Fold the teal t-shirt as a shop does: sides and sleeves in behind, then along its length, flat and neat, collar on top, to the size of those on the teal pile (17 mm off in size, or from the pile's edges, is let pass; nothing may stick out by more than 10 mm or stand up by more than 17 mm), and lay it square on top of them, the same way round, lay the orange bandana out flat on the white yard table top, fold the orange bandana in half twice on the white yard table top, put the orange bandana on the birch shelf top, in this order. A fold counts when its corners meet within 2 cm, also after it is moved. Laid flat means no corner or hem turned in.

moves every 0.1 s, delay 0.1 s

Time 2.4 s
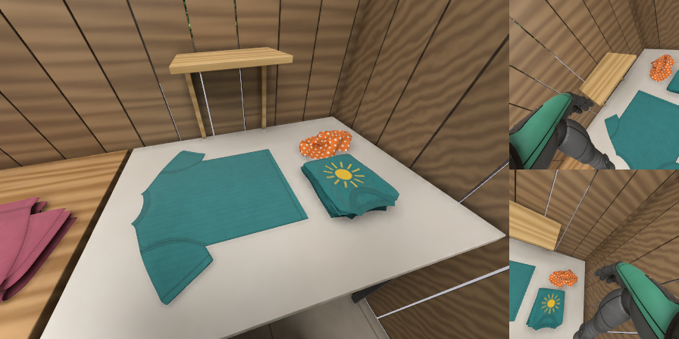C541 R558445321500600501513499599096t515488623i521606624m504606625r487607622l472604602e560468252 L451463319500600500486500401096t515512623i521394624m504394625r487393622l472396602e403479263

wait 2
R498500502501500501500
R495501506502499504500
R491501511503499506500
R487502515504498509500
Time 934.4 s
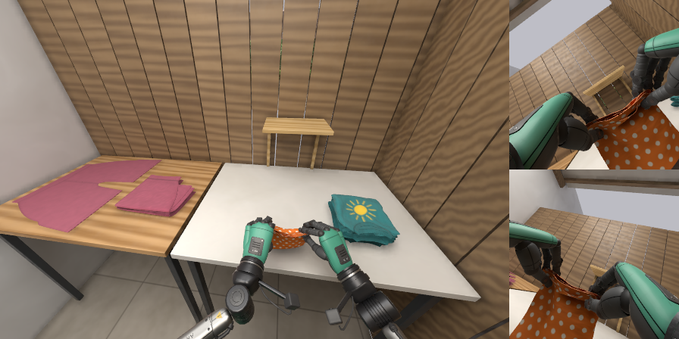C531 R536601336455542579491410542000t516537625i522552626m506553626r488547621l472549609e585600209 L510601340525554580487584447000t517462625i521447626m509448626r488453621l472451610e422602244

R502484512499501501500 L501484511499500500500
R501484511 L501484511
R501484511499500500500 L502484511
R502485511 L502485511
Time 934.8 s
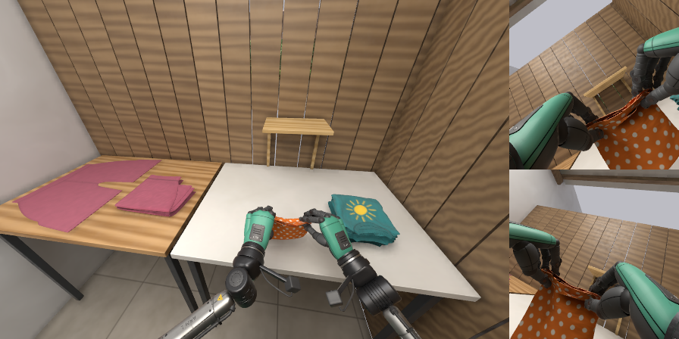C531 R537595341456542579492410544000t516537625i522552626m506553626r488547621l472549609e588599214 L510595345525555580487583446000t517462625i521447626m509448626r488453621l472451610e423602248

R502486510 L502486510499500500500
R501487508 L501487509
R501489507 L501489507
R501491506 L501491505
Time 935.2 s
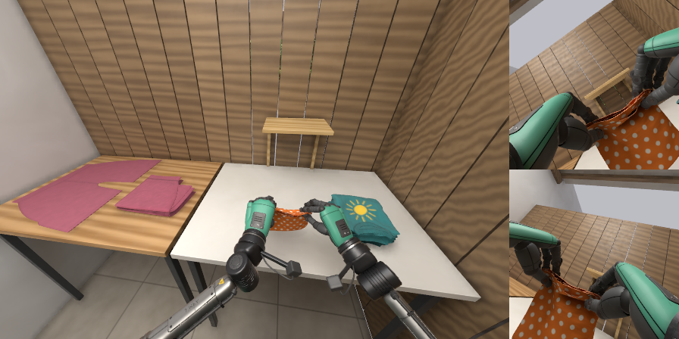C531 R537589345456543579491411544000t516537625i522552626m506553626r488547621l472549609e591597219 L511589349525556579487583446000t517462625i521447626m509448626r488453621l472451610e425602252

R501493504 L500493504
R500495503 L500495504
R500497502 L500498502
hold
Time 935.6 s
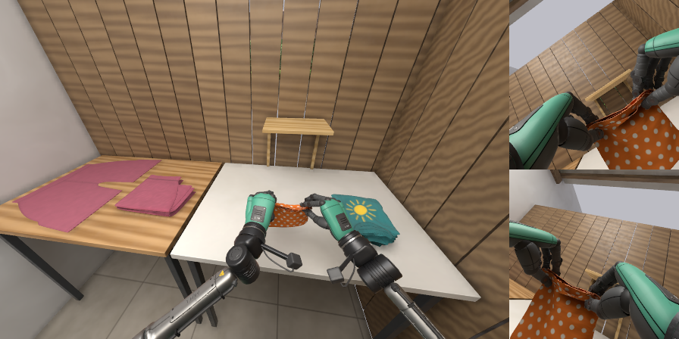C531 R538586347456543579491411544000t516537625i522552626m506553626r488547621l472549609e592596221 L511587351525556579487583446000t517462625i521447626m509448626r488453621l472451610e426601255

hold
hold
hold
hold
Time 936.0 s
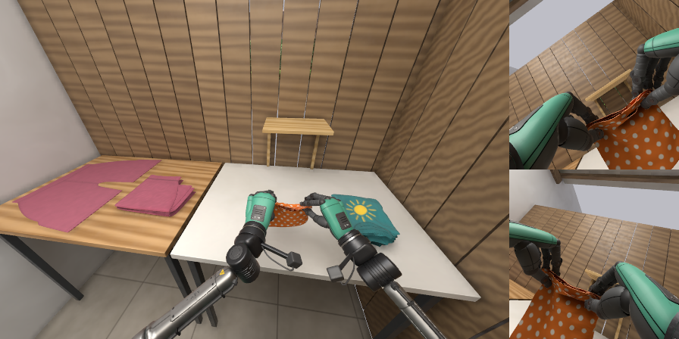C531 R538586347456543579491411544000t516537625i522552626m506553626r488547621l472549609e592596222 L511586351525556579487583446000t517462625i521447626m509448626r488453621l472451610e426601255

hold
L499499499
hold
hold
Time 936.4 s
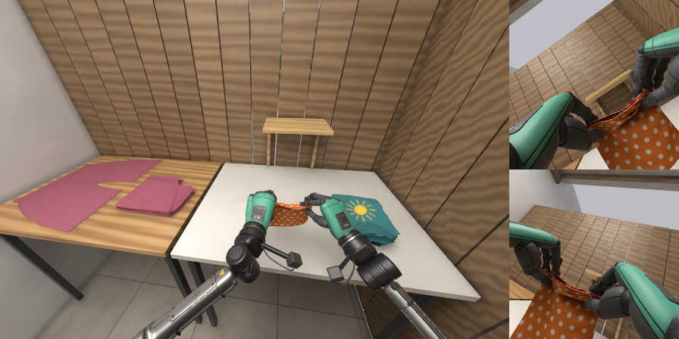C531 R538586347456543579491411544000t516537625i522552626m506553626r488547621l472549609e592596222 L511586351525556579487583446000t517462625i521447626m509448626r488453621l472451610e426601255

L500500500
hold
R500498500 L501498501
R500496501 L501496502
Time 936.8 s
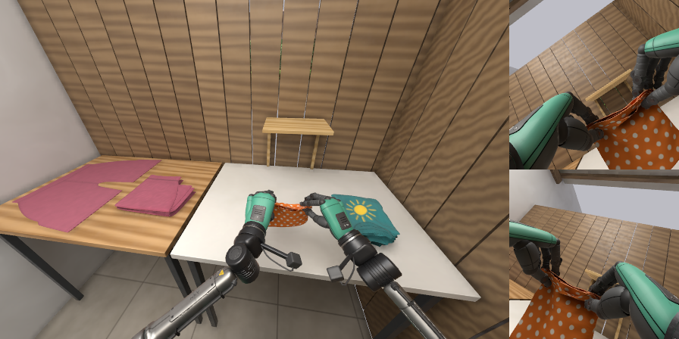C531 R538586347456543579491411544000t516537625i522552626m506553626r488547621l472549609e592596222 L511586351525556579487583446000t517462625i521447626m509448626r488453621l472451610e425601255

R501492503 L501492503
R501489505 L500489504
R501486506 L501486506
R501484507 L501484507
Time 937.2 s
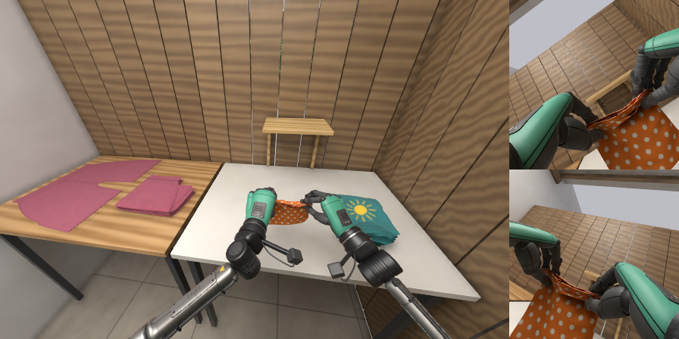C531 R538583348456543579491411544000t516537625i522552626m506553626r488547621l472549609e594595223 L511584352525556579487583446000t517462625i521447626m509448626r488453621l472451610e426601256

R501481508 L501480508
R502478509 L501477509
R502475509 L502475510
R502473510 L502474510e504492520
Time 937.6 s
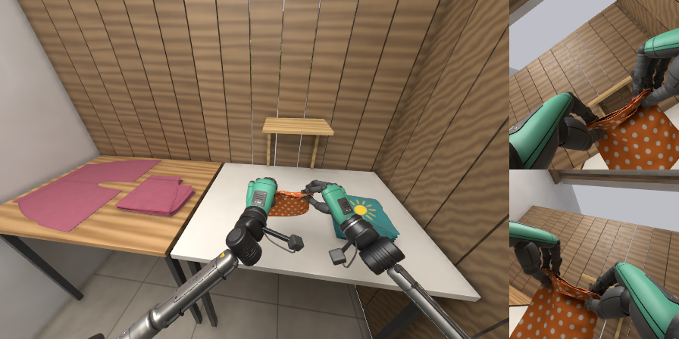C531 R539576352456543579491411544000t516537625i522552626m506553626r488547621l472549609e597592228 L512576355525556579487583446000t517462625i521447626m509448626r488453621l472451610e428599261

R502472510 L502473510e504491521
R502472510 L502472510e506490520
R502473509 L502472510e507490519
R502472509 L502472509
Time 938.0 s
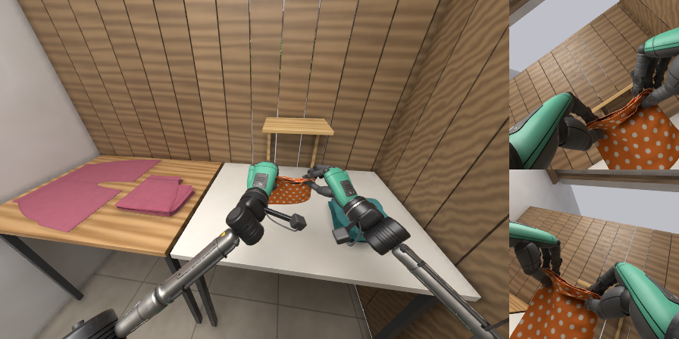C531 R539565356456543579491411544000t516537625i522552626m506553626r488547621l472549609e601587235 L513565359525556579487583446000t517462625i521447626m509448626r488453621l472451610e430596269

R502472509 L502472509
R502471509 L501471509
R502472509 L501471508
R501472508 L502472508
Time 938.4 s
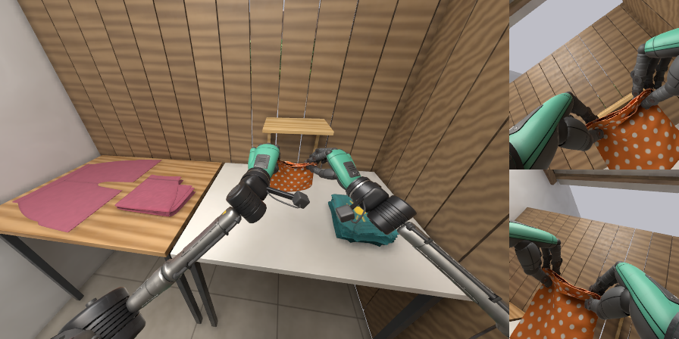C531 R540554359456543579491411544000t516537625i522552626m506553626r488547621l472549609e605580242 L513554363525556579487583446000t517462625i521447626m509448626r488453621l472451610e433591277

R501472508 L502472508
R502472508 L501472508
R502471508e510474514 L501471507e507484518
R502471507e509474513 L501471508
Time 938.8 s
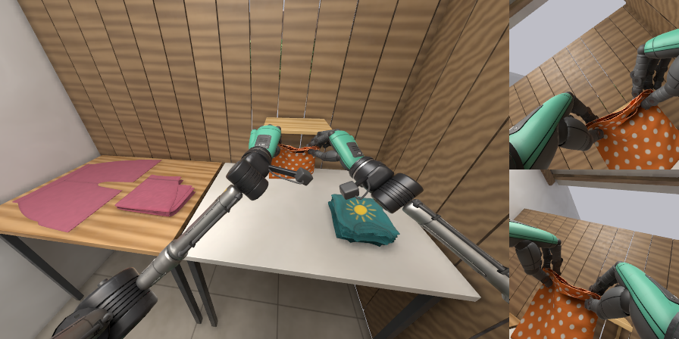C531 R541543363456543579492411544000t516537625i522552626m506553626r488547621l472549609e608572248 L514543366525556579487583446000t517462625i521447626m509448626r488453621l472451610e437587283

R502471507e507476512 L502471507
R501472507e504478512 L502471507
R501472506e504479511 L501472506
R501472506e503480510 L501472506
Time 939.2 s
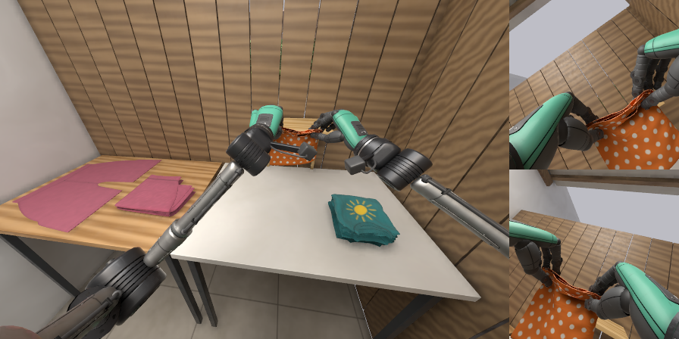C531 R541531366456543579492411544000t516537625i522552626m506553626r488547621l472549609e611562253 L515531369525556579487583445000t517462625i521447626m509448626r488453621l472451610e440580290

R502475505e502481509 L501476505
R501477505e502483508 L501477505e504483511
R501481503e501485506 L501481504e499482511
R501484503e501488505 L500484503e496482511
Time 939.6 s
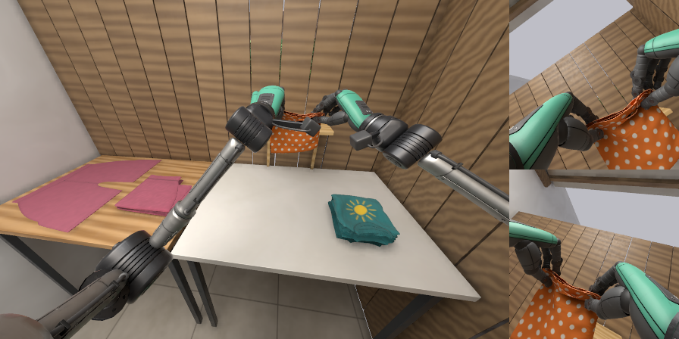C531 R542521368456543579492410544000t516537625i522552626m506553626r488547621l472549609e612555257 L515521372525556579487583445000t517462625i521447626m509448626r488453621l472451610e442573295

R501487502e500490504 L500487502e497486508
R500490502e500493503 L500490502500499500500
R500493501e500495502 L500492501
Re500498501
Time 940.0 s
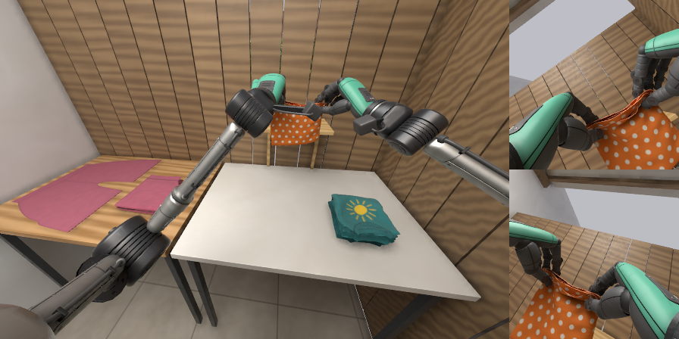C531 R542515369456543579492410544000t516537625i522552626m506553626r488547621l472549609e612550259 L515516373525556579487583445000t517462625i521447626m509448626r488453621l472451610e441567298

hold
R500499500
hold
hold
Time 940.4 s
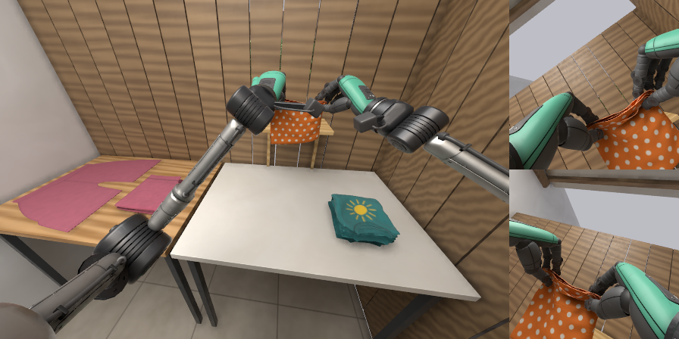C531 R542515369456543579492410544000t516537625i522552626m506553626r488547621l472549609e612550259 L515515373524556579487583445000t517462625i521447626m509448626r488453621l472451610e442567298

hold
hold
hold
B502500500
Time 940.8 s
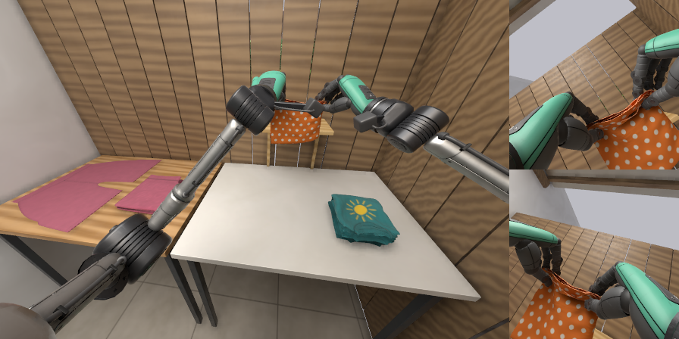C531 R542515369456543579492410544000t516537625i522552626m506553626r488547621l472549609e612550259 L516515373524556579487583445000t517462625i521447626m509448626r488453621l472451610e442567298

B507500500
B513500500
B519500500
R501502504499499500500 B524500500
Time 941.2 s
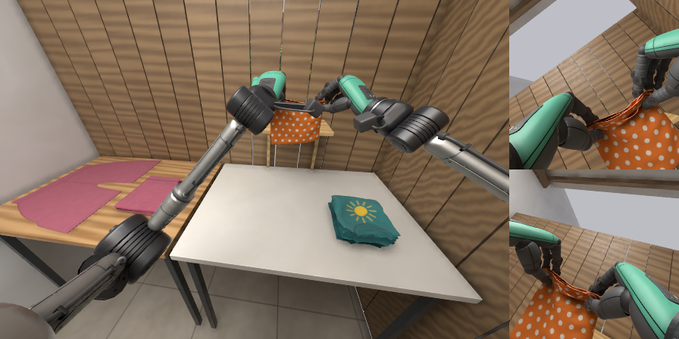C530 R542514369456542579492410543000t516537625i522552626m506553626r488547621l472549609e612550260 L516515373524556579488583446000t517462625i521447626m509448626r488453621l472451610e442567299

R500501502 B529500500
B533500499
B536500499
B538500500
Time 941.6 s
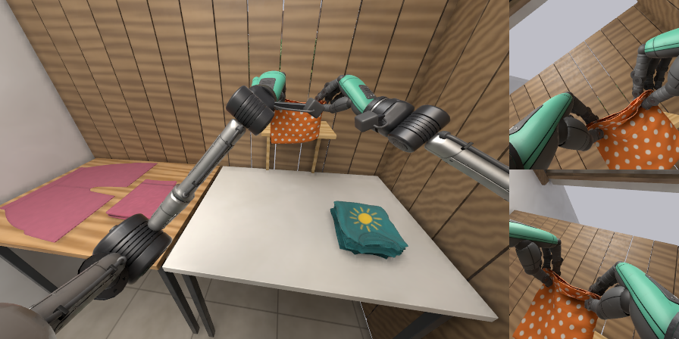C531 R542515369455543578491411544000t516537625i522552626m506553626r488547621l472549609e613549259 L516515373524556579487583446000t517462625i521447626m509448626r488453621l472451610e442567299

B540500500
B542500500
B542500499
B541500500
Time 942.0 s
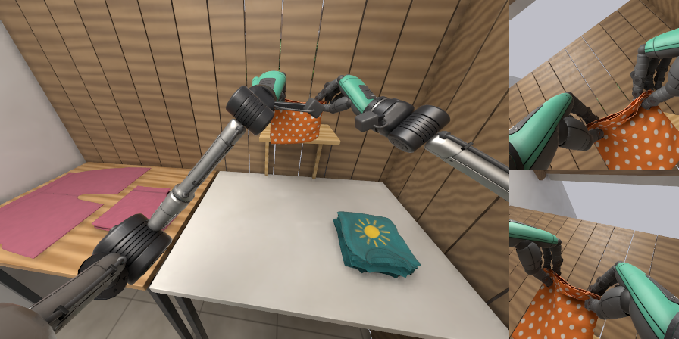C531 R542515369455543578491411544000t516537625i522552626m506553626r488547621l472549609e613549259 L516515373524556579487583445000t517462625i521447626m509448626r488453621l472451610e442567299

B539499500
B537499500
B534500499
B530500499
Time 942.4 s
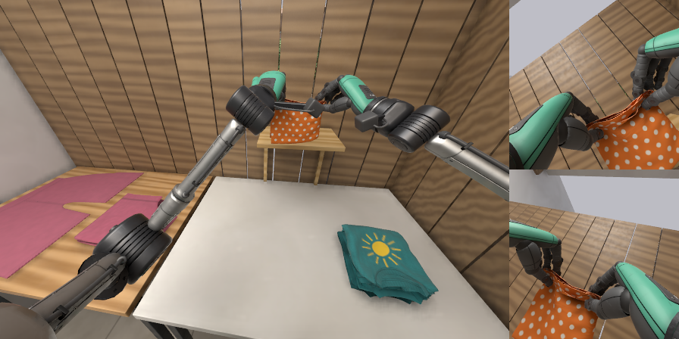C531 R542515369455543578491411544000t516537625i522552626m506553626r488547621l472549609e613549258 L516515373524556579488583445000t517462625i521447626m509448626r488453621l472451610e442567298

B526500500
B521500500
B515500500
B509500500
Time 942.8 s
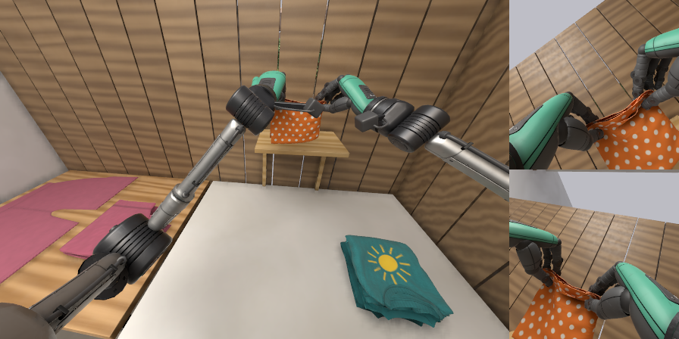C531 R542515369455543578491411544000t516537625i522552626m506553626r488547621l472549609e613549258 L516515373524556579487583445000t517462625i521447626m509448626r488453621l472451610e442567298

hold
hold
hold
hold
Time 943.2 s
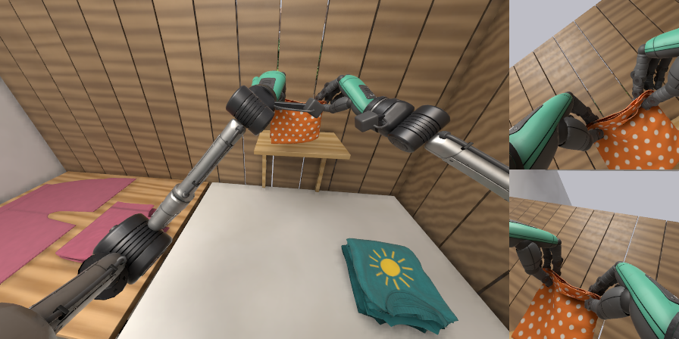C531 R542515369455543578491411544000t516537625i522552626m506553626r488547621l472549609e613549259 L516515373524556579487583445000t517462625i521447626m509448626r488453621l472451610e442567298

hold
hold
R500500503 L500500502
R501499505 L501499504
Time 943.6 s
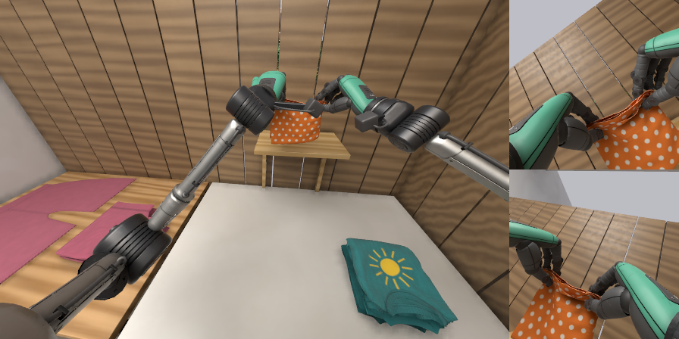C531 R542515369455543578491411544000t516537625i522552626m506553626r488547621l472549609e613549259 L516515373524556579487583445000t517462625i521447626m509448626r488453621l472451610e442567298

R501499507 L501499507
R502500510 L502499510
R502500513 L502500513
R503500516 L503500516
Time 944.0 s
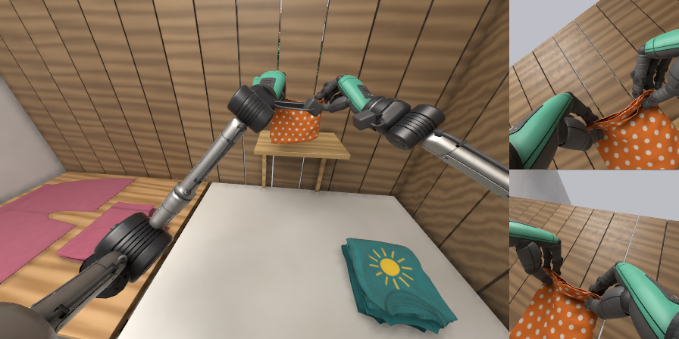C531 R543515372455543578491411544000t516537625i522552626m506553626r488547621l472549609e612548260 L516515376524556579487583445000t517462625i521447626m509448626r488453621l472451610e443566299

R503500518 L503500519501500500500
R504499520 L503500520e499488505
R503500522 L503500521e495484507
R504500523501501499500 L503500522e498485506
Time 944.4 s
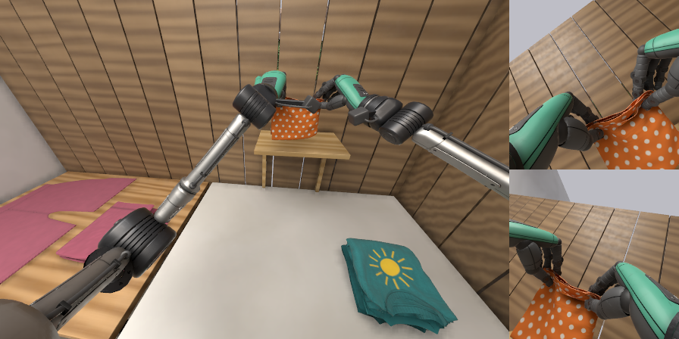C531 R544515379455543578491411544000t516537625i522552626m506553626r488547621l472549609e609545264 L517515383524555580487583446000t517462625i521447626m509448626r488453621l472451610e444563300

R504501523 L503501523e504489505
R504500522501500500500 L504500523e503487505
R504501522 L504501522501500500500e500485505
R504500522 L504499522e503485504
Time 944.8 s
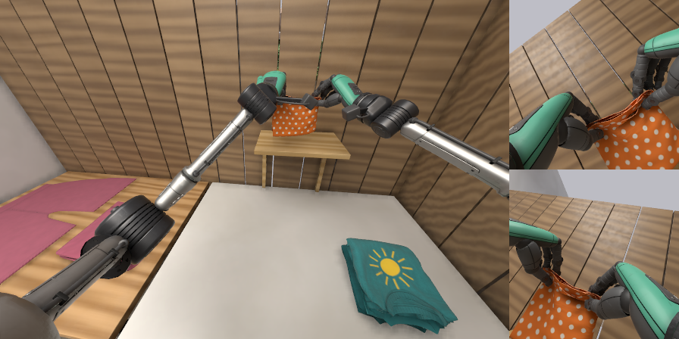C531 R545515389455543579491410543000t516537625i522552626m506553626r488547621l472549609e606541269 L519515392524555580487583446000t517462625i521447626m509448626r488453621l472451610e444557302

R503501522 L503500522e507488503
R504501523 L504500522
R505501524 L504502523501500500500
R505501525501500500500 L505501524
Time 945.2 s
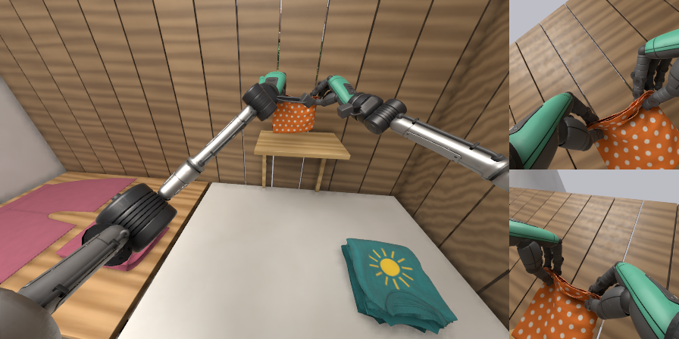C531 R547516398455542579491410543000t516537625i522552626m506553626r488547621l472549609e601535274 L520516402524555580487584446000t517462625i521447626m509448626r488453621l472451610e446552304

R504502525 L504502525
R504503524501501499500 L504501524501500499500
R504503521501501499500 L503503522
R504504519 L503504518501500500500
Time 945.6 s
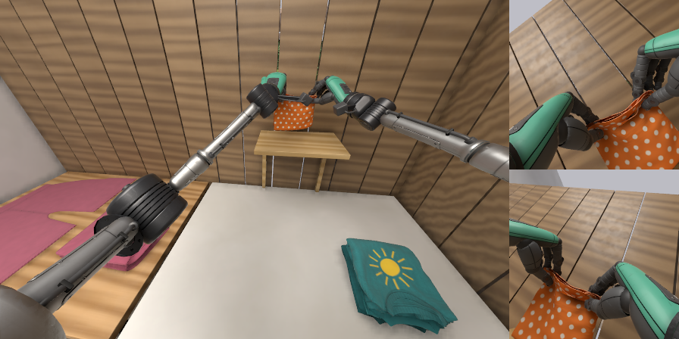C531 R549516408455541579491410542000t516537625i522552626m506553626r488547621l472549609e592528280 L522516412525554580487584447000t517462625i521447626m509448626r488453621l472451610e453547305

R503504515 L502504514501500500500
R502503511501500500500 L502504511
R501504507 L501504508
R500506505 L501505504501500500500
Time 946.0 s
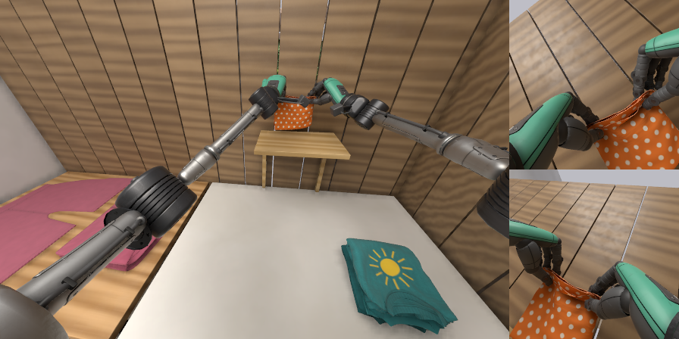C531 R550518415455541579491409541000t516537625i522552626m506553626r488547621l472549609e582527285 L523518418525553581488584448000t517462625i521447626m509448626r488453621l472451610e458543305

R500507503 L500507502
R500508502 L500509502
R501507501 L500507501
R501507501 L500506501
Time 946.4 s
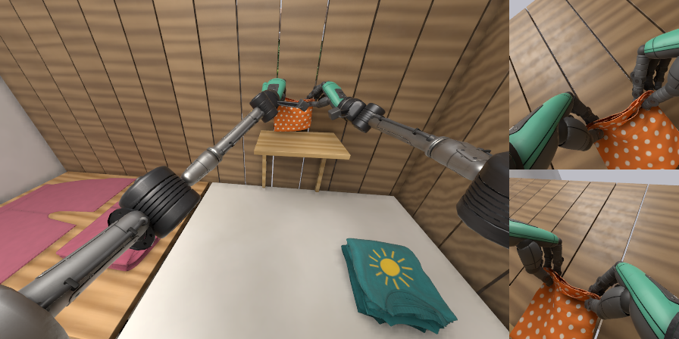C531 R550521416455540580491409541000t516537625i522552626m506553626r488547621l472549609e578528286 L524521420525553581488585449000t517462625i521447626m509448626r488453621l472451610e459544304

L500503500
hold
hold
hold
